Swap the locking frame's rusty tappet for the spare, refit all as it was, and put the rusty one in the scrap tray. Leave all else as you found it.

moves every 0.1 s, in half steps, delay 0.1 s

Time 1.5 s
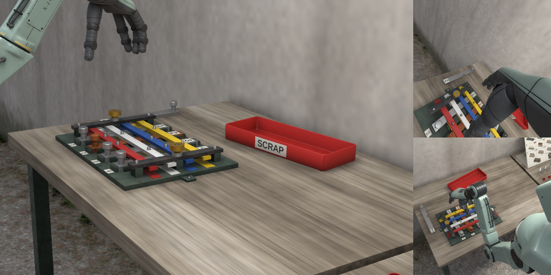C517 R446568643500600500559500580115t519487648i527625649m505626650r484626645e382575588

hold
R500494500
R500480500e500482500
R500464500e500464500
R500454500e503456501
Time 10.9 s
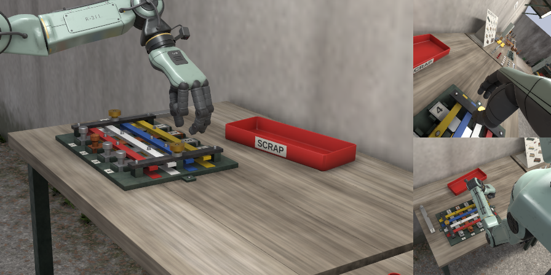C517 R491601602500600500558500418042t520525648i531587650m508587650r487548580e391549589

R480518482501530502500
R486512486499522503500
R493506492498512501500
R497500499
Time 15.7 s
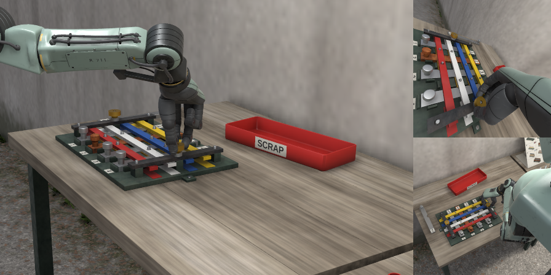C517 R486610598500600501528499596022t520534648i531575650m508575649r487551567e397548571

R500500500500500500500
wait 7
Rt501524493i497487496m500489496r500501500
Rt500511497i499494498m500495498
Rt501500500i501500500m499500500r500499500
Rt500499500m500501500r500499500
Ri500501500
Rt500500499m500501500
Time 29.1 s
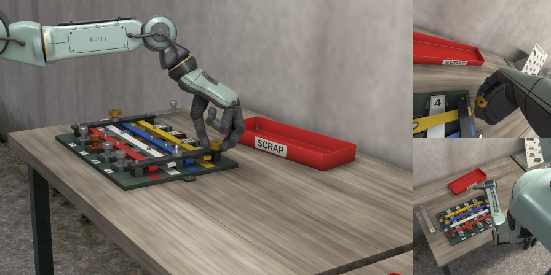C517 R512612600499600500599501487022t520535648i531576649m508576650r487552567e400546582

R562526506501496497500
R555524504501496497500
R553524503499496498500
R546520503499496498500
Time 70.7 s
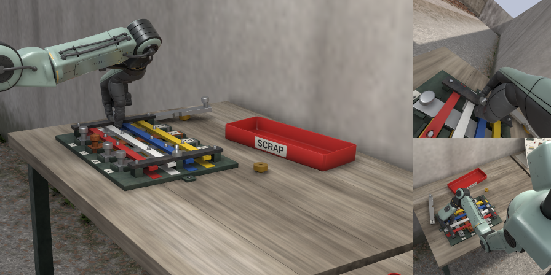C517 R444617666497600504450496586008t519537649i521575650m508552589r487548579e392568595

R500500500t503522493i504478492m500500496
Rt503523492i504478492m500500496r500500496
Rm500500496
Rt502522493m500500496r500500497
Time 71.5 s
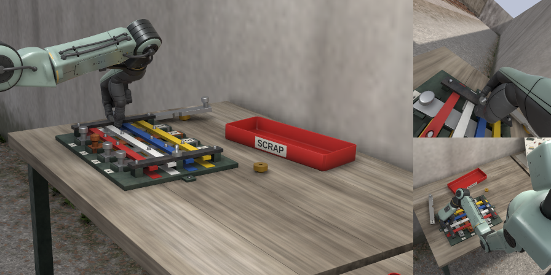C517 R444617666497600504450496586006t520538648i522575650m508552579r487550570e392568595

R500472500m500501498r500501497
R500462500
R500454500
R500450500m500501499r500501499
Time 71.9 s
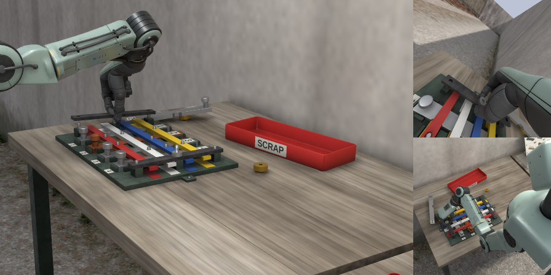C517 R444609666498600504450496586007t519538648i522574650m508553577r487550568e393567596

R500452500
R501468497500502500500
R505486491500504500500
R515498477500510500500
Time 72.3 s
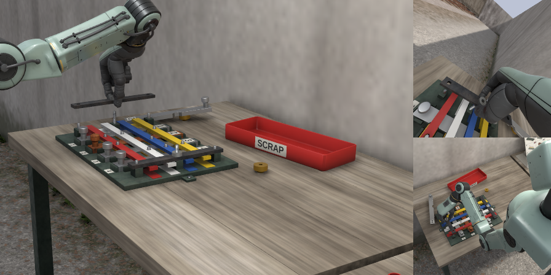C517 R444602665498600504451496587007t519538648i522574650m508554576r486551567e394567596

R526500462501518502500
R539498442503526501500t504522493
R549496427502534499500
R551498422500536500500
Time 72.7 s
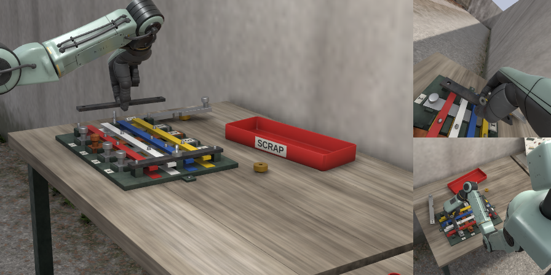C517 R453603653498600505469494595007t520538648i522574650m508554576r486551567e392569589

R554498423500536500500
R553498421501538502500
R553498421501538502500
R553498421498536501500
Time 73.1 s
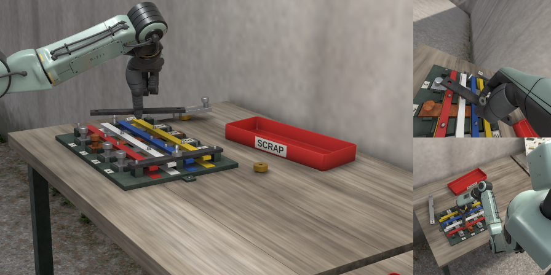C517 R465602636498600507497493600007t520538648i522574650m508554576r486551567e391570582

R553498421498536501500
R554498423500538500500
R554498423500538500500
R553498421498536501500
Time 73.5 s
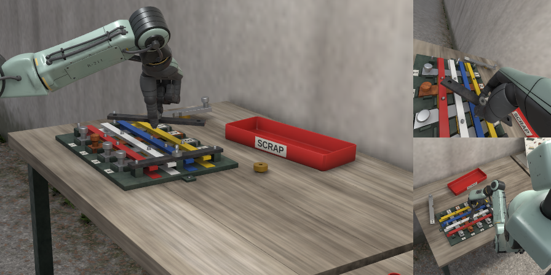C517 R477603618499600508526493596007t520538648i522574650m508554576r486551567e392570576

R553498421498536501500
R554496423498538501500
R554496423500538500500
R554498423500536500500
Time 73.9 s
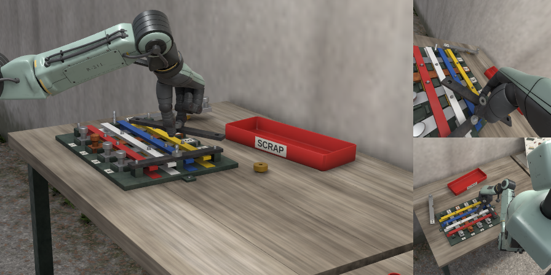C517 R489602601500600508552493585007t520538648i522574650m508554576r486551567e395569572

R554498423498536501500
R553496421498538501500
R554496423498538501500
R551498426498536501500
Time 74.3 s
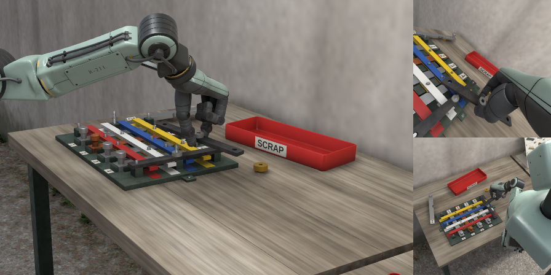C517 R501603583500600508574495567007t520538648i522574650m508554576r486551567e399567567

R546502432498532501500
R534524450498524501500
R524548467500516500500
R511570485500508500500
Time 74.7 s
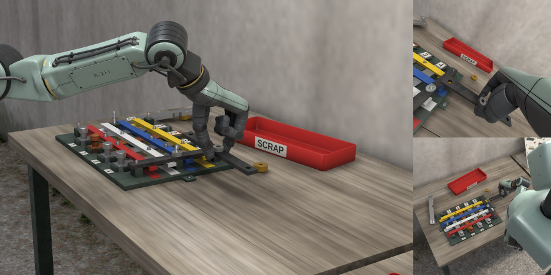C517 R509608571500600508586496551007t520538648i522574650m508554576r486551567e402566564

R503580497t503517495i502483495
R499564503t501506499i500494499
R498538505t500499500i500501500
R498514505
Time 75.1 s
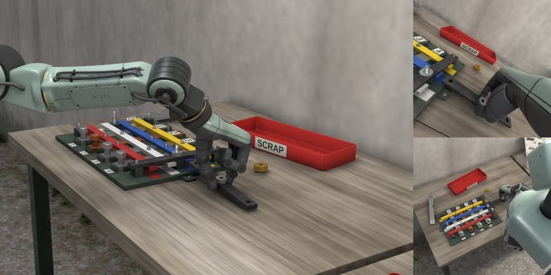C517 R510622571500600508586496550010t520536649i521576651m508554576r486551567e402566564

R497504503499500498500t500500499
R498502501t500500499i500500499
Rt500497500i500502500
Rt500493500i499506499m500499504r500499504
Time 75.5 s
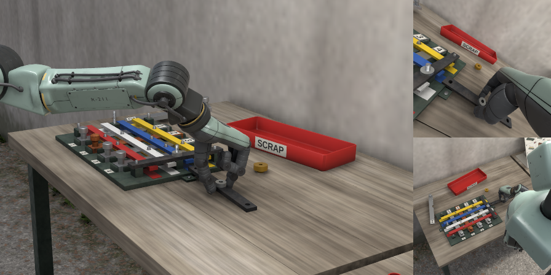C517 R509622571501600508586495550011t520535648i522577650m508554576r486551567e401566564

Rt500492501i499506500m500499507r500498506
Rt500493500i499503500m500500507r500499506
R500498500t499495500m500500507r500499507
R500484500i499500500m500500503r500499506
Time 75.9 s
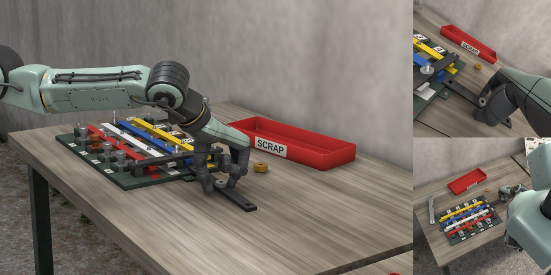C517 R509622571501600507586496550021t520527648i521583650m508553584r487549575e401566564

R500468500t500500501m500500503r500499505
R497466503500504500500t500502500m500500503
R496472506500508500500t500503500
R491482510500516500500m500500502
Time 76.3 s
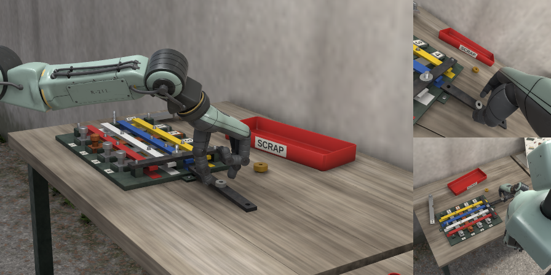C517 R509616571501600507588495548021t519528649i520583650m508553588r487548579e400567565

R486488514499526503500m500500502
R482488520499532503500
R481486523498534501500
R481486523498536501500
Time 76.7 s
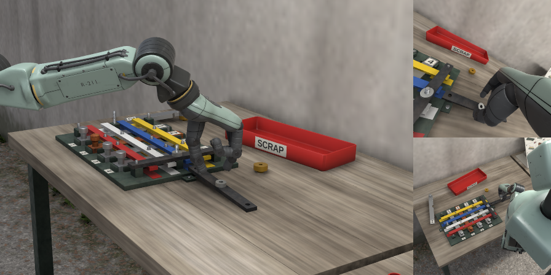C517 R505613575502600506596497526019t519529649i520583650m508553590r487548580e392570569

R483486522500536500500
R481486523500536500500
R481486523498536501500
R482486524498536501500
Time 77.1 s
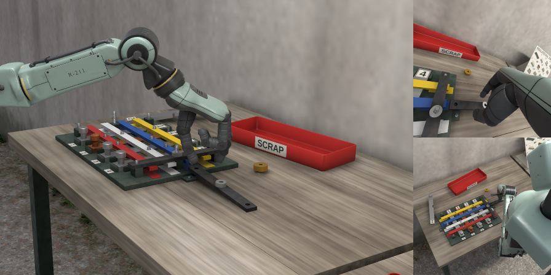C517 R502610579503600505600497502019t519529649i520583650m508553590r487548580e387572572

R482486524498536501500
R481486523499536503500
R483486522498538501500
R481486523498538501500
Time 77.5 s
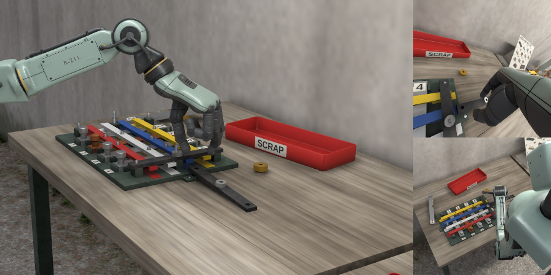C517 R497606585504600503595497470019t519529649i520583650m508553590r487548580e383573577

R481486523498536501500
R481486523498536501500
R482486524497536503500
R484486524497536503500
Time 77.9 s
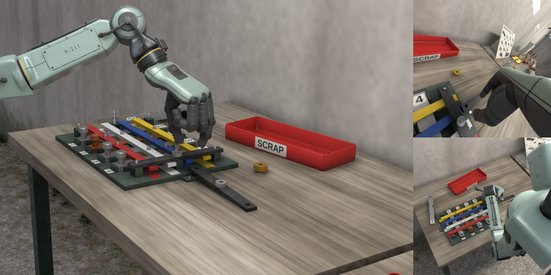C517 R493603590504600500583497444019t519529649i520583650m508553590r487548580e384573581

R484488524498536501500
R481488523498536501500
R481490523499536503500
R485512521499532503500
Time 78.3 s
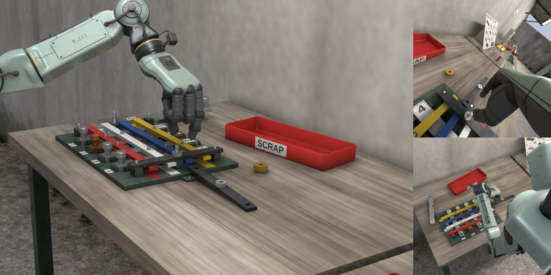C517 R488601595504600498564496423019t519529649i520583650m508553590r487548580e388571586

R488536518496528501500
R489544511498520501500
R494538507501510502500
R497522503501504502500
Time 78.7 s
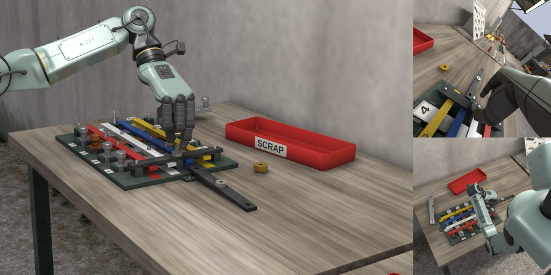C517 R486609597503600496551495414019t519529649i520583650m508553590r487548580e389570588

hold
hold
hold
hold
R502514499
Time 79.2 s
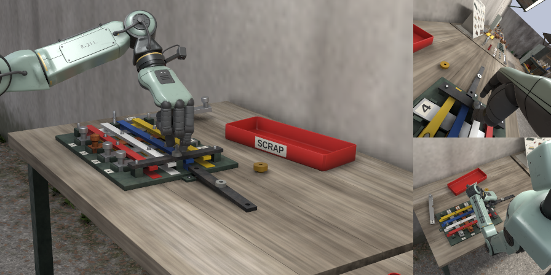C517 R486610598502600496551496414019t519529649i520583650m508553590r487548580e389570588

R502528499t500501500i500499500
R501532502t500505500i500495500
R501530502t500508500i501492500
R501518502t500510500i501490500
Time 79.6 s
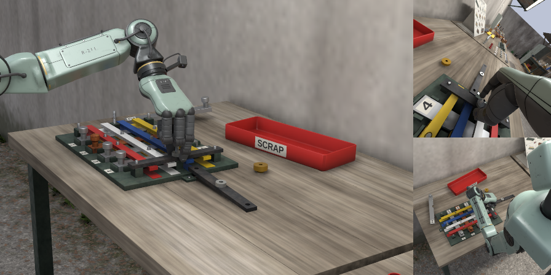C517 R486616598502600496551496414013t519534649i520578650m508553590r487548580e389570588

Rt500502499i500497499
Rt501508497i501493497m500500497r500500498
Rt502516495i503485495m500499496r500500496
R500496500t502520494i503481494
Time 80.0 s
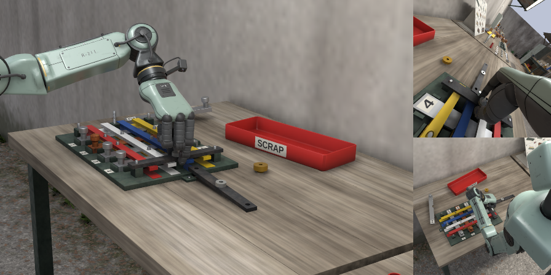C517 R486617598502600496551496414008t519536648i521574649m508553587r487548577e389570588

R500484500m500500496r500500496
R500472500t502522493i503481493m500500496r500500497
R500462500m500500496r500500497
R500456500m500500496r500501497
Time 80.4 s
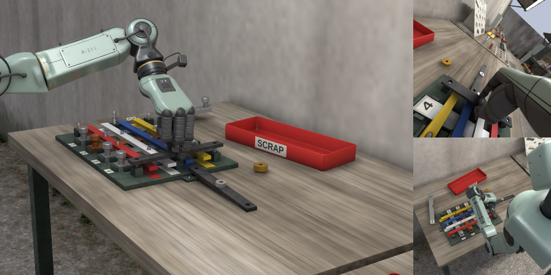C517 R486613598502600496551496414007t519537648i521574649m508552583r487549573e389570588

R500452500
R500454500t503521493m500500496r500501497
R501470497500498500500
R500488496500496500500m500501497r500501497
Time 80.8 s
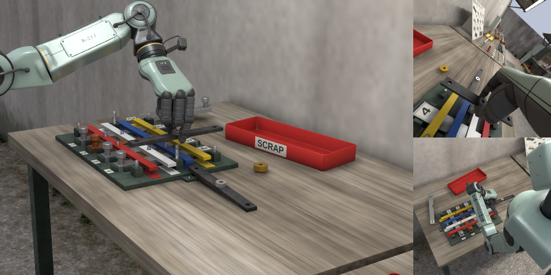C517 R486604598502600496551496414007t519537648i521574649m509552578r487550570e390570589

R498498490500490500500
R495498483500482500500
R493498471500474500500
R492498464500468500500
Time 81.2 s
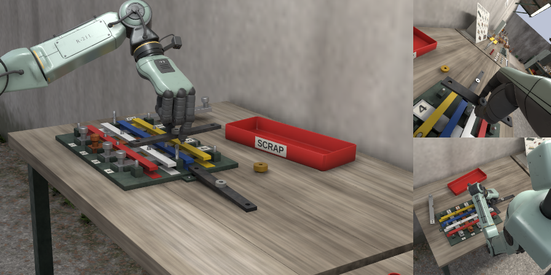C517 R486603595503600497560496420007t519537648i521574649m509553576r487551568e388571587

R491498461500464500500
R491498461502462499500
R492498462502464499500
R492498462502464499500
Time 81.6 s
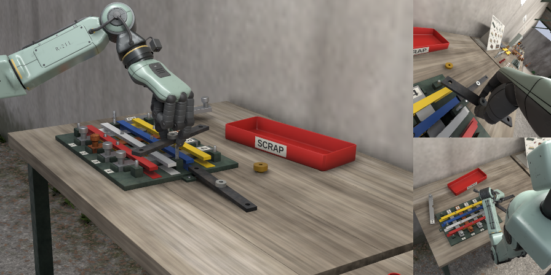C517 R484603585503600499582497442007t519537648i521574649m509553576r487551568e377575579

R493498460502464499500
R493498460500464500500
R491496461500462500500
R491498461502462499500
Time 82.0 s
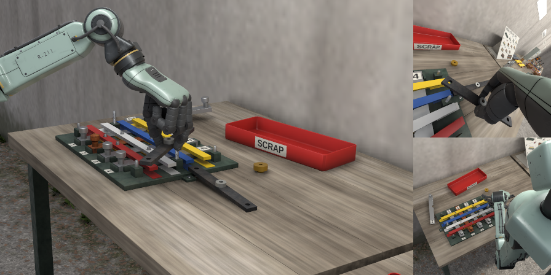C517 R482603577503600500595498468007t519537648i521574649m509553576r487551568e370576575

R494498462502464499500
R491498461502464499500
R491498461502464499500
R493498460502464499500
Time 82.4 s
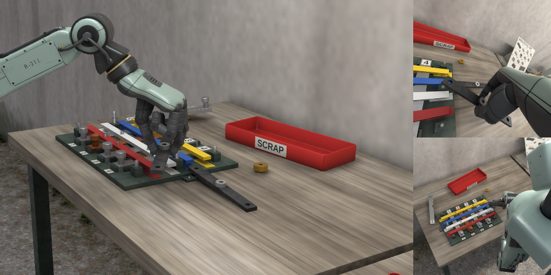C517 R481603568503600503600497496007t519537648i521574649m509553576r487551568e368576572

R494496462502464499500
R493498460500462500500
R491500461500462500500
R492502462502464499500t504521493m500501499r500501500
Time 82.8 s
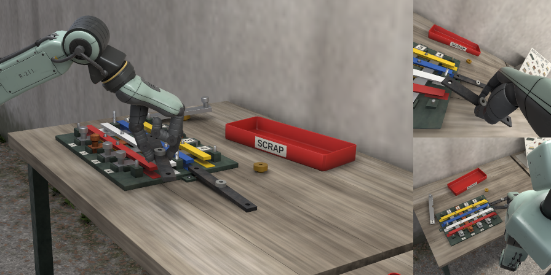C517 R479603560502600504598497521007t519537648i521574649m509553576r487551568e371576570

R492522462503466501500
R494546464503468501500
R496568474500474500500
R498578484500482500500t502516495i502485495
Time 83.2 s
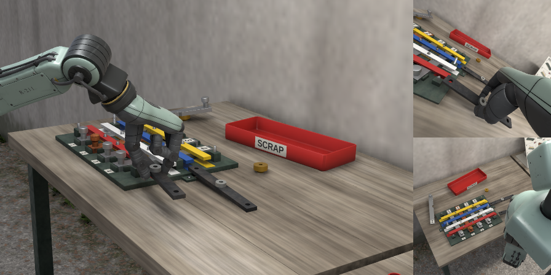C517 R478613552501600507588496547008t520537648i521574649m509554575r487551567e376574564

R497562493500492500500t501505499i501495499
R497536497t500499500i500501500
R497514499
hold
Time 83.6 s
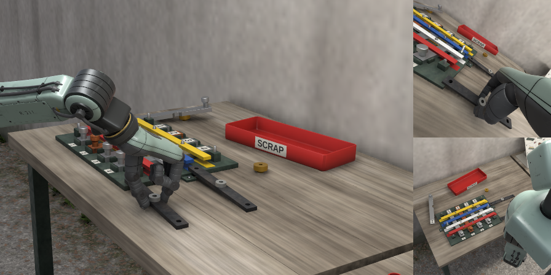C517 R478622551501600507586496550010t521536648i521576650m509554575r487551567e376574564

Rt500499500i500500499
Rt500496500i500502500
Rt499494500i499504500
Rt499494500
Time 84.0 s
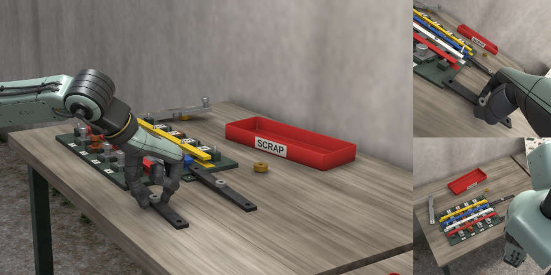C517 R478622551501600507586496550013t521534648i521579650m509554575r487551567e376574564

R498500501t499494500i500501500
R498484501
R499464503t499498501i500501500m499498514r500497512
R496438512t500503501i500497501
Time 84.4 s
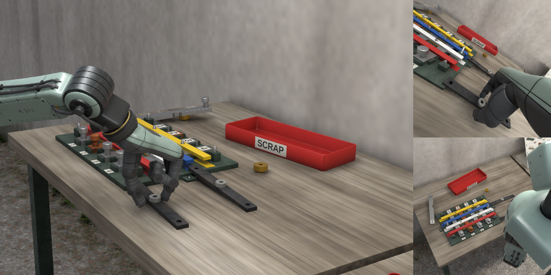C517 R477619551501600507586496550019t520528648i521580650m508553579r487550571e376574564

R489424526
R477442552t500505500i500497500
R467468575500498500500t500502500i500497499
R459488592499498498500t500506499i501493498m500500499r500500499
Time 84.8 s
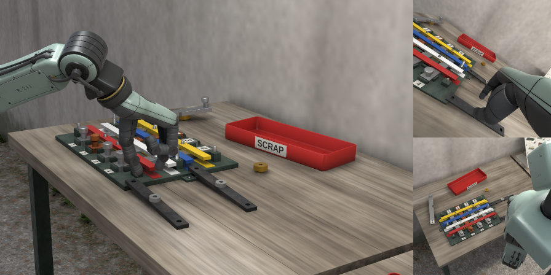C517 R473606562501600506586496550012t520533649i521577650m508552589r487548579e372575568

R457498599t500501500i500501500m500500501r500500501
R456500601500500500500t500502500i500499500m500500501r500500501
R456500601t499499501i499504501
R456500601
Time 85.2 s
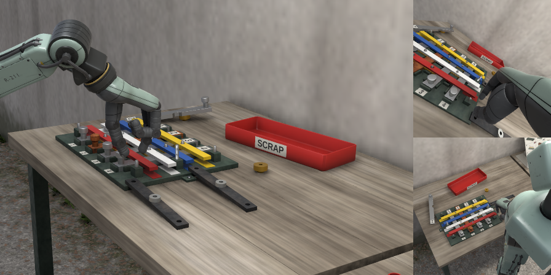C517 R464606581502600505586496550009t520535648i521575650m508552590r487548580e361577573

R456500601500500500500
R455500599499500498500
R456500597
R459500592
